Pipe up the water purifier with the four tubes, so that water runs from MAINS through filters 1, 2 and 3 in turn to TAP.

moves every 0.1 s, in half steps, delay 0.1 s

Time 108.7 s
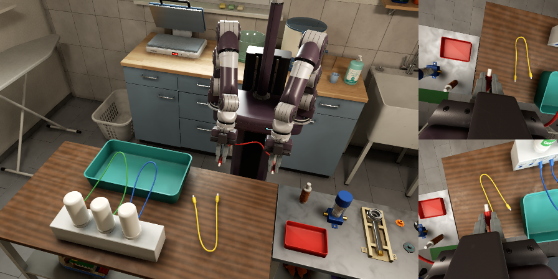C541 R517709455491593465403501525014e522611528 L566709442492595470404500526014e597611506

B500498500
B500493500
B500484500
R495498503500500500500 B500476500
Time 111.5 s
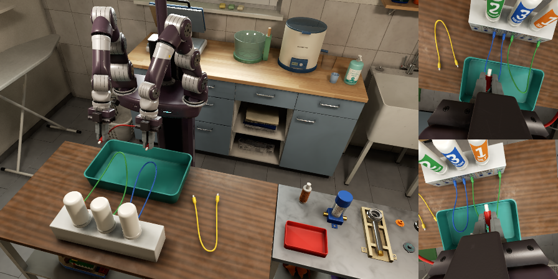C541 R396709486492593465403500524014e399611559 L444709473492595470403500525014e475611538

hold
hold
hold
R502496480 L499518491
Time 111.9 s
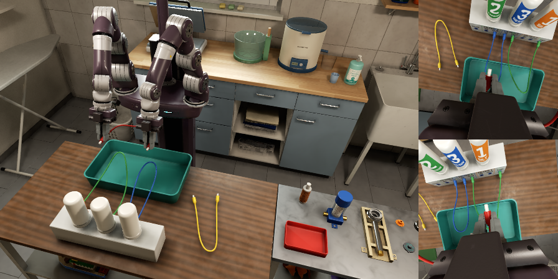C541 R396709486492593465403500524014e399611559 L444709473492595470403500525014e475611538

R509496451498498501500 L500544477
R515504415494490501500 L502570460
R518512388488484503500 L502586448
R521518372485480502500 L500594444
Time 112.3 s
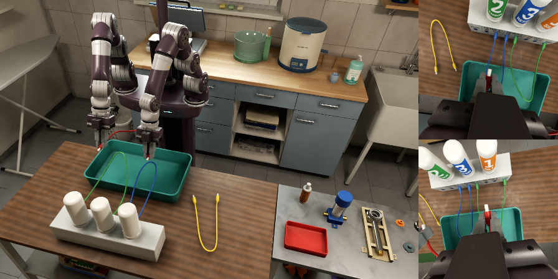C541 R398710468493592461402500518014e400617547 L444724465493595471403500525014e470618525

R522518367482478501500 L499596447
R522516367481478499500 L500598449
R523514369482478501500 L502596448
R522518374484482500500 L502598448
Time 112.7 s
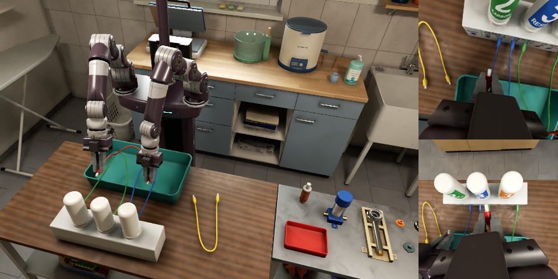C541 R403715438499587451400500502014e400633528 L444746453493595471403500525014e465635508

R520522387486488499500 L501596446
R514520413 L502594448
R511516443496496500500 L499588450
R506518474 L497574455
